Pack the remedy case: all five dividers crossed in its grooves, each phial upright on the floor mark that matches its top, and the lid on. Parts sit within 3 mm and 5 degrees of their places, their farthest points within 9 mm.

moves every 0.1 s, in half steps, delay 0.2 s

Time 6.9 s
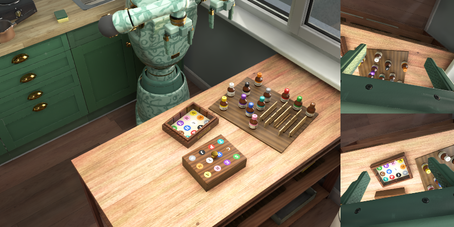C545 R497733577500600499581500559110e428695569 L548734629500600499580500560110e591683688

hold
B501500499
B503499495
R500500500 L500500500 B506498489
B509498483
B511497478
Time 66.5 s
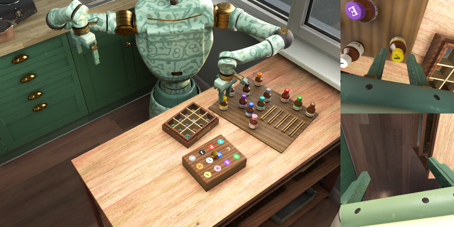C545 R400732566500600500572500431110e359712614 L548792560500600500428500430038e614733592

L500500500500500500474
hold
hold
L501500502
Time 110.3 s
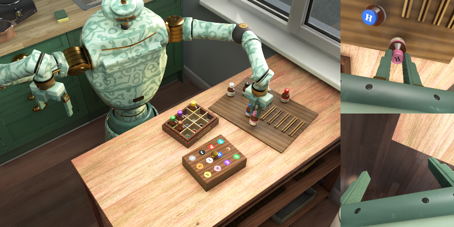C545 R383732485500600500594500466110e327712513 L579786528500600500570500429021e569730600

L447434513501502502500
L422454516
L407474521
L399488524e500478515
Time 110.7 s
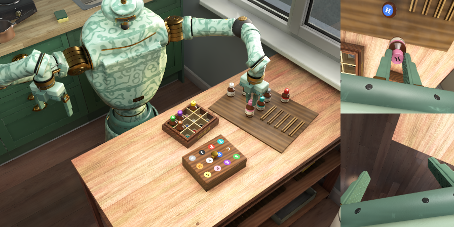C545 R383732485500600500594500466110e327712513 L570771530500600500570500428021e569723602

L397496522
L395498523
L393500524
L395500523
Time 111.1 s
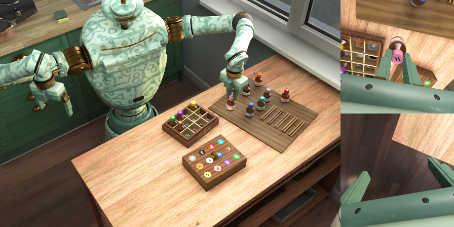C545 R383732485500600500594500466110e327712513 L549768534500600500570500428021e569719605

L397500522
L395500523
L397500522
L403502522
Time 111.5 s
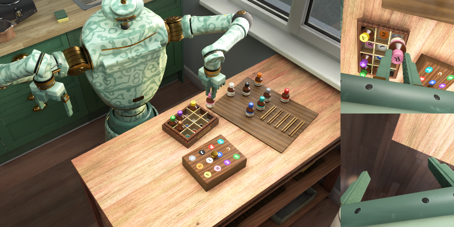C545 R383732485500600500594500466110e327712513 L527768539500600500570500428021e568715601

L417506519
L432510514
L456512509
L477512507500500500500
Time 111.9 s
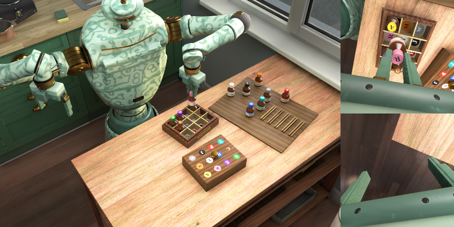C545 R383732485500600500594500466110e327712513 L508769544500600500570500428021e564711592

L491506504
L496502502
hold
hold
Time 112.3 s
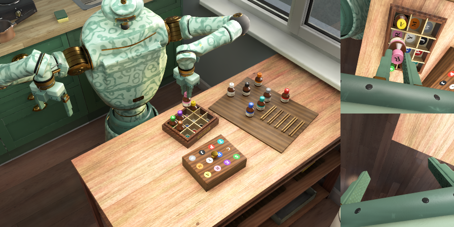C545 R383732485500600500594500466110e327712513 L504771545500600500570500428021e563710588

L500508500
L501520502
L501538502
L502550499
L502550499
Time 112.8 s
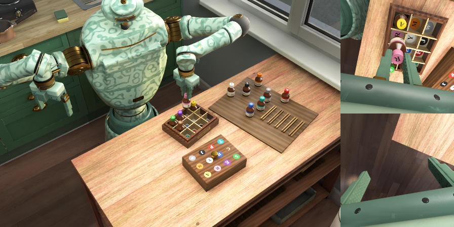C545 R383732485500600500594500466110e327712513 L504773545500600500570500428021e563712587

L501544502
L501540502
L501534502
L501530502
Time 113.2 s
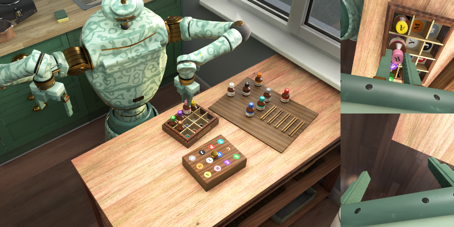C545 R383733485500600500594500466110e327712513 L504784545500600500570500428021e564719586

L499526503
L498516501
L500510500500500500510
hold
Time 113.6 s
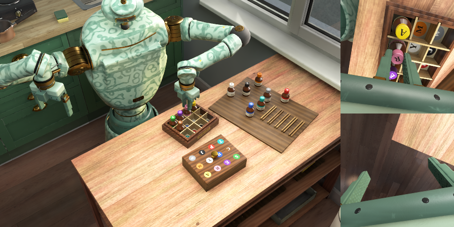C545 R383732485500600500594500466110e327712513 L504791545500600500570500428021e564724585

hold
hold
hold
hold
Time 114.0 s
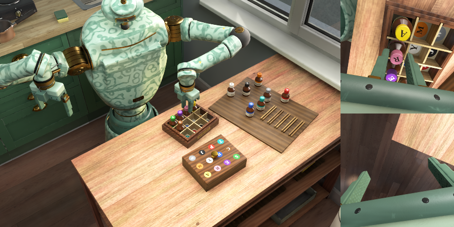C545 R383733485500600500594500466110e327712513 L504793545500600500570500428031e564725585

L498488501
L500476500
L507462501
L518454501
L542462502
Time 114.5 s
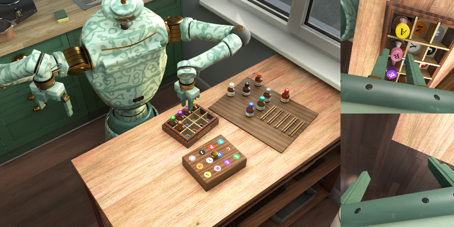C545 R383733485500600500594500466110e327712513 L504789545500600500570500428031e564723585

L568476503500500500507
L588486505
L597492506
L602498506
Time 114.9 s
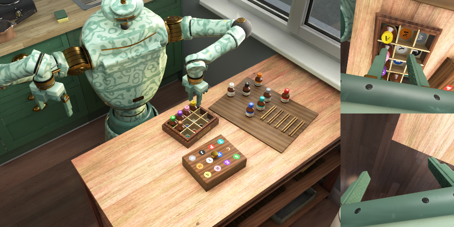C545 R383733485500600500594500466110e327712513 L516782545500600500570500428038e567720594

L604500505
L604500505
L604500505
L603500504
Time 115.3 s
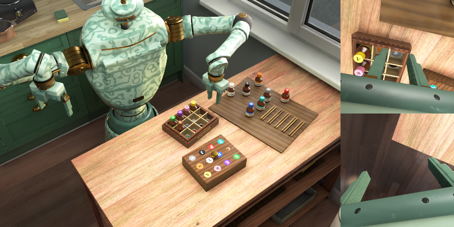C545 R383732485500600500594500466110e327712513 L538781546499600500570500428038e570723610

L603500504
L601502504
L597504504
L583506503
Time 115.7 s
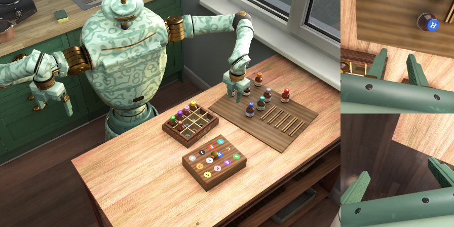C545 R383732485500600500594500466110e327712513 L560782547499600500570501428038e571726618

L566510503
L542512502
L522512500
L508506499
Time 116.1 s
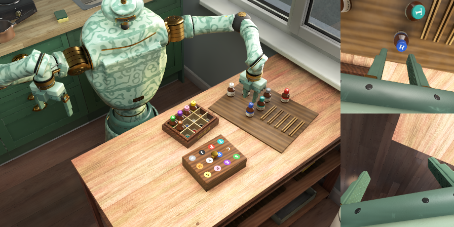C545 R383732485500600500594500466110e327712513 L577783547500600500570501428038e571728620

hold
hold
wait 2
L498506501
L498514501
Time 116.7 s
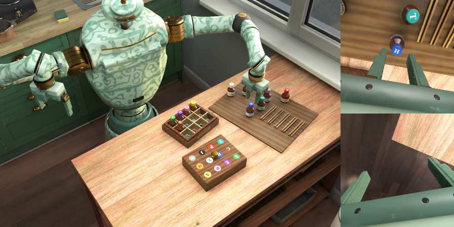C545 R383732485500600500594500466110e327712513 L578785547500600500570500428038e571728620

L498524501
L498528501498500501500
L498526501
L501520502
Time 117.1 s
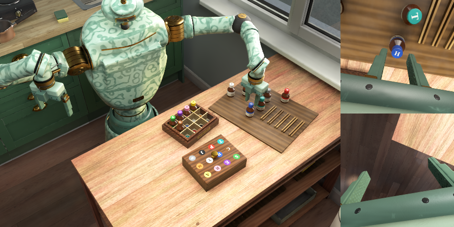C545 R383732485500600500594500466110e327712513 L578789547500600500570500428038e571729619

L501512502
L500508500
hold
hold
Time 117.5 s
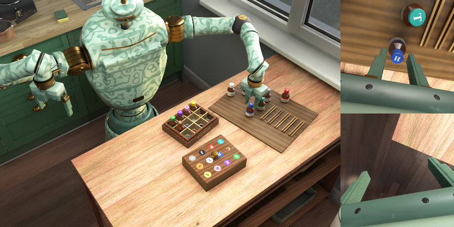C545 R383732485500600500594500466110e327712513 L578793547500600499570500428038e571731620

L499498503500500500474
hold
hold
L500500500
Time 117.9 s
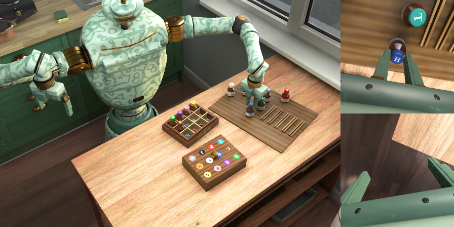C545 R383732485500600500594500466110e327712513 L578793547500600500570500428021e571731620

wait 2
L500486500
L500470500
L498442501
L494420500
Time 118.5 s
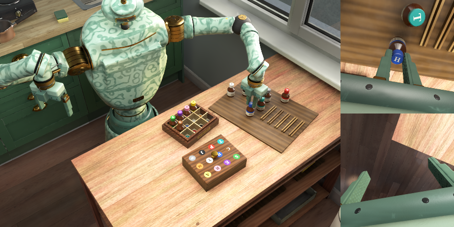C545 R383733485500600500594500466110e327712513 L578791547500600500570500428021e571731620

L478414494e499466492
L457422489e498464486
L428442482e498470479
L404462476e498474473
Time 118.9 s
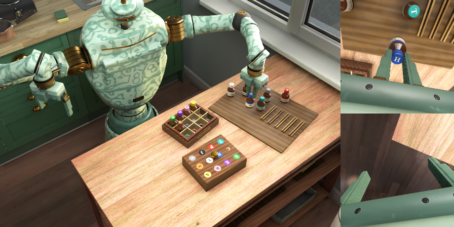C545 R383732485500600500594500466110e327712513 L575775546500600499570499428021e571726620

L393480475
L390494473
L389500472501498502500
L389500472
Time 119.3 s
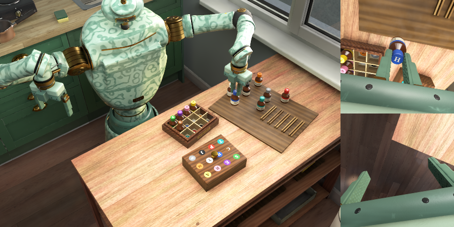C545 R383732485500600500594500466110e327712513 L555768541501600499570499428021e570720614

L387500472
L387500472
L387500472
L390502473
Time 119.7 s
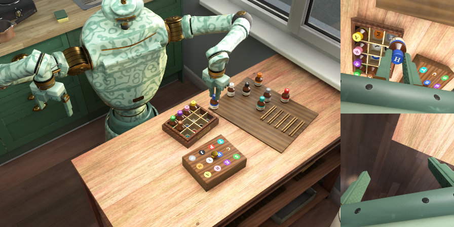C545 R383732485500600500594500466110e327712513 L531768536500600500570500429021e568716601

L404506476
L423508481
L448512489
L471514492
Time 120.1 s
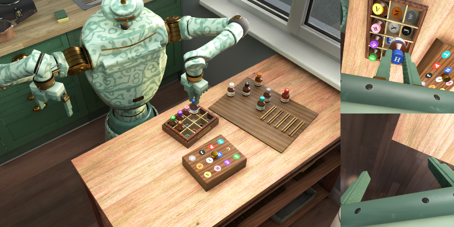C545 R383733485500600500594500466110e327712513 L510769530500600500570500429021e561711584

L488508496
hold
hold
hold
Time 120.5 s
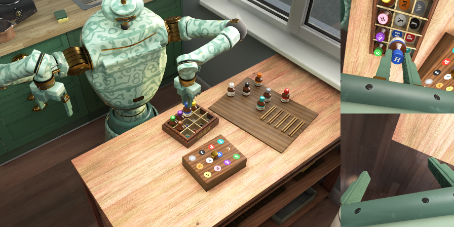C545 R383733485500600500594500466110e327712513 L504771529499600500570500429021e558711578

L499510503
L499522503
L499540503
L500550500499500498500
L501550502
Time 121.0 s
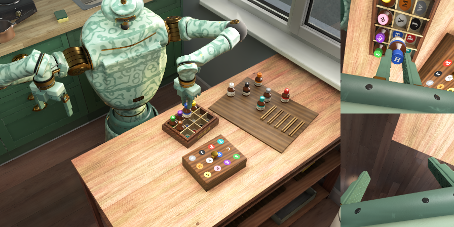C545 R383733485500600500594500466110e327712513 L504774529499600500570500429021e558713578

L499544503
L499540503
L501536502
L500530500
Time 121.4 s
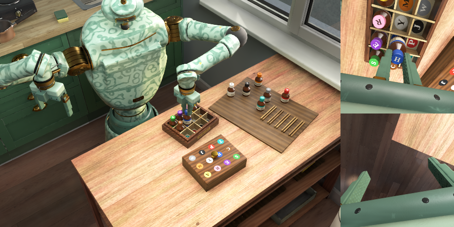C545 R383733485500600500594500466110e327712513 L504784529500600500570500429021e559719576

L500524500502500499500
L499518503
L499512503500500500510
hold
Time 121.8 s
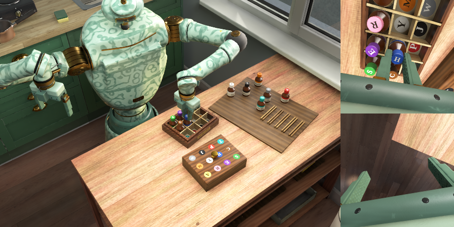C545 R383732485500600500594500466110e327712513 L504791529500600500570500429021e559724575

hold
L500498500
hold
hold
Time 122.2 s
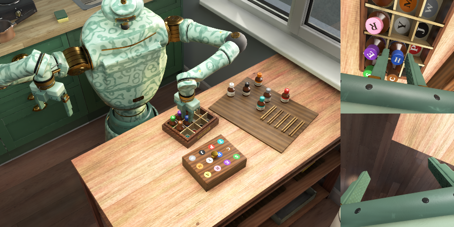C545 R383733485500600500594500466110e327712513 L504793529500600500570500429031e559725575

hold
L500488500
L501476502
L508462510
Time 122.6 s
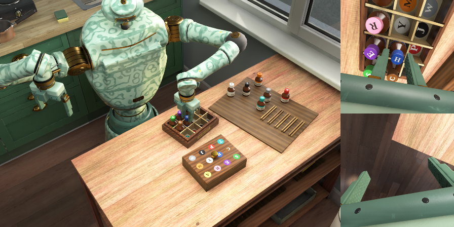C545 R383733485500600500594500466110e327712513 L504793529500600500570500429031e559725575

L518454518
L539460538
L558472558500500500507
L569484569
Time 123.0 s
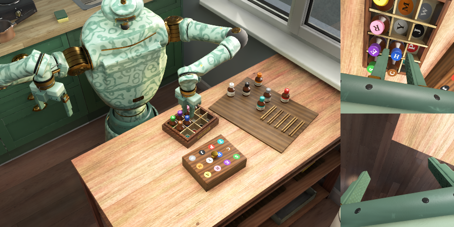C545 R383733485500600500594500466110e327712513 L506785531500600500570500429031e560720578

L573494574
L575498573
L576500575
L576502575
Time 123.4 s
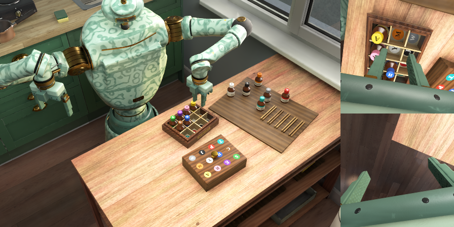C545 R383732485500600500594500466110e327712513 L520781544500600499570499429038e568720599

L577502577502502499500
L577500577
L575500573
L577502572
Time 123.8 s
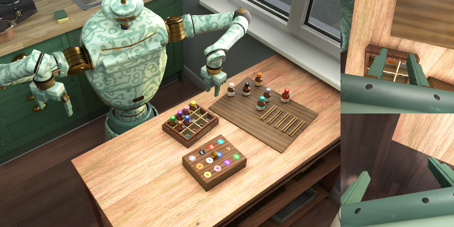C545 R383733485500600500594500466110e327712513 L537782560500600499570499429038e570725625

L574504571500500500500
L562508561
L547510548502500499500
L532512530
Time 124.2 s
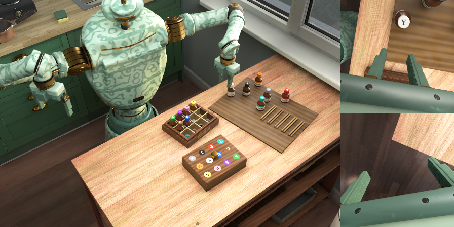C545 R383732485500600500594500466110e327712513 L553782575500600499570499428038e565731648

L520512518
hold
hold
hold
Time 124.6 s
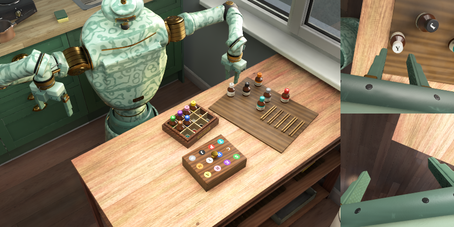C545 R383732485500600500594500466110e327712513 L560784583500600500570500428038e561733656

hold
L501508502
L501516502
L501524502
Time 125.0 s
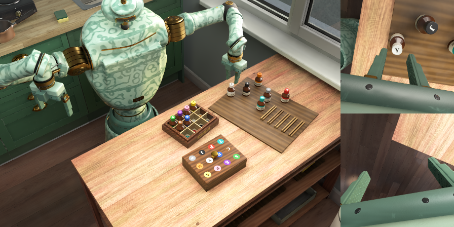C545 R383732485500600500594500466110e327712513 L561785583500600500570500428038e561733656

L499526503
L499524503
L499520503
L500514500
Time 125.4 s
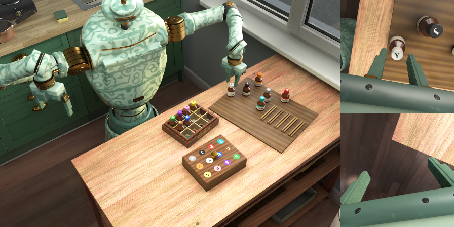C545 R383732485500600500594500466110e327712513 L561790583500600500570500428038e561733656

L500506500
L500502500
hold
hold
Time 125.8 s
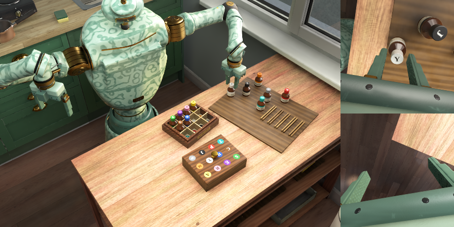C545 R383732485500600500594500466110e327712513 L561793583500600500570500428038e561733656

L500500500500500500474
hold
hold
hold
hold
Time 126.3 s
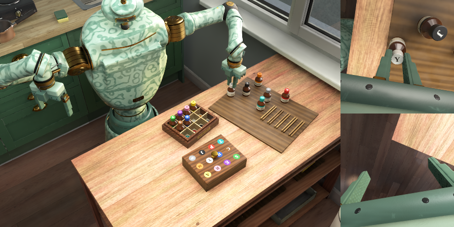C545 R383732485500600500594500466110e327712513 L561793583500600500570500428021e561733656

hold
L499488503
L498474501
L500450500
L499430498
L489422489
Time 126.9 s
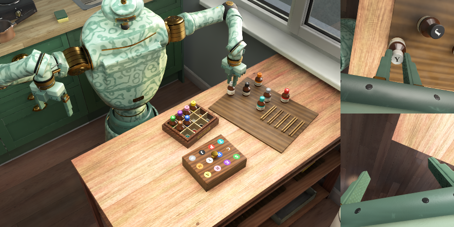C545 R383732485500600500594500466110e327712513 L561789583500600500570500428021e560733656

L476422477501500502500
L457438459
L443458443
Re500502500 L430476434e532468414
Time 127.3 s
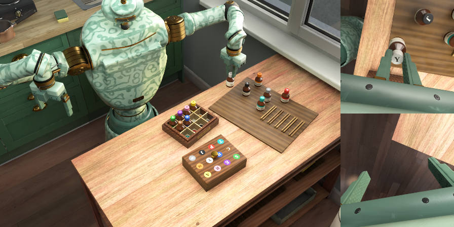C545 R383732485500600500594500466110e327712513 L557773580500600500570500429021e562731653

L424488429500500500500
L425496427
L423500428
L425500427
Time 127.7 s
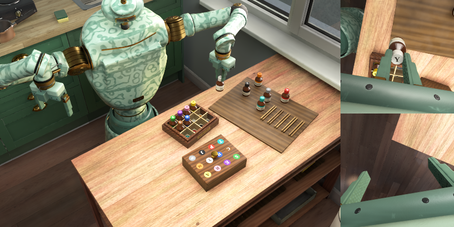C545 R383733485500600500594500466110e327712512 L542768565501600501570500428021e569724635

L425500427498500501500
L424500429
L426502431
L439506441
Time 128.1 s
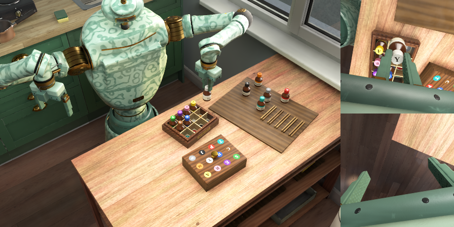C545 R383732485500600500594500466110e327712512 L525769550500600501570500428021e570718610

L453510452
L468512470
L482512483
hold
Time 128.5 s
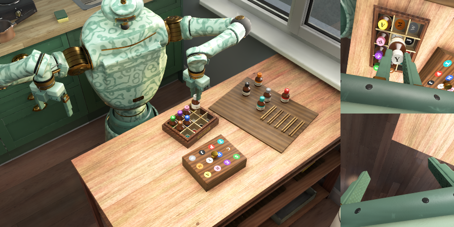C545 R383733485500600500594500466110e327712512 L513770538500600501570500428021e565715591

hold
L500500500
hold
hold
L501508502
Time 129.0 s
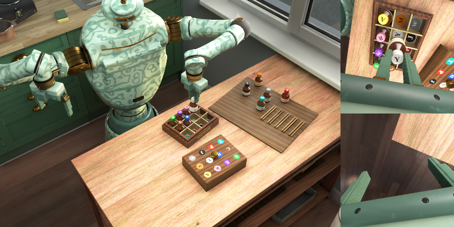C545 R383732485500600500594500466110e327712512 L512772537499600500570500428021e564716588

L501520502
L503538501
L503550501499500498500
L501550502
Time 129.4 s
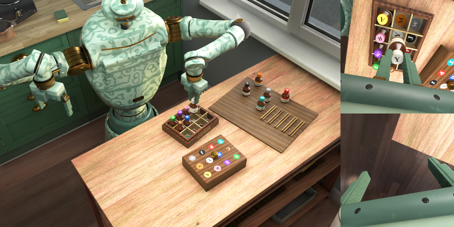C545 R383732485500600500594500466110e327712512 L512774537499600500570500428021e564718588

L498544501
L498538501
L501536502
L501530502
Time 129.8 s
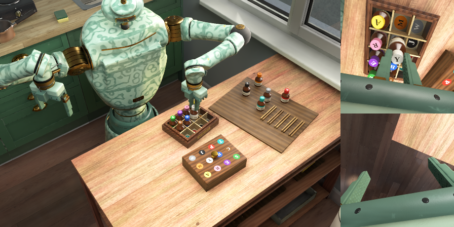C545 R383732485500600500594500466110e327712512 L512784537500600500570500428021e565724587

L499524503
L500516500
L500510500502500499510
L500506500
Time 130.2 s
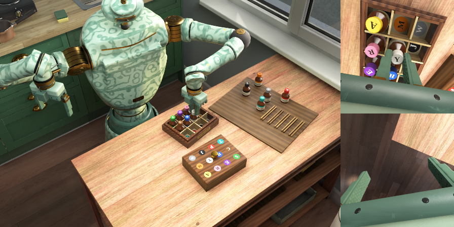C545 R383732485500600500594500466110e327712512 L512791537500600500570500428021e565729586

hold
hold
hold
hold
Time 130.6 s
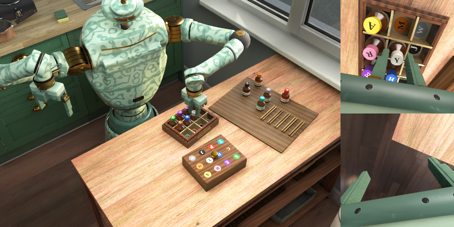C545 R383733485500600500594500466110e327712512 L512793536500600501570500428031e565730586

hold
L501486502
L501472502
L507458508
L519454516
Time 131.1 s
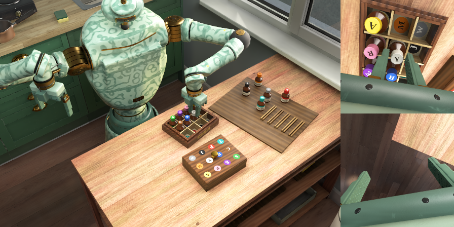C545 R383733485500600500594500466110e327712512 L512791537500600501570500428031e565729586

L543462532
L567476548500500500508
L582488559
L588496563500500500500
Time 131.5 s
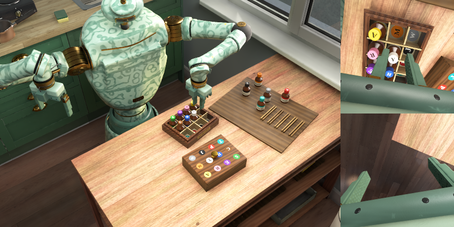C545 R383733485500600500594500466110e327712512 L519783541500600500570500428031e567724593

L589500565
L590500567
L589500565
L591500565
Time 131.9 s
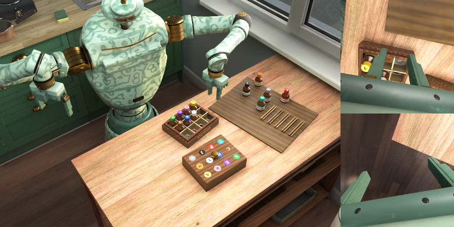C545 R383733485500600500594500466110e327712512 L538782555500600500570500428039e571726617

L594500566500500500500
L594502566
L591502565
L588504562
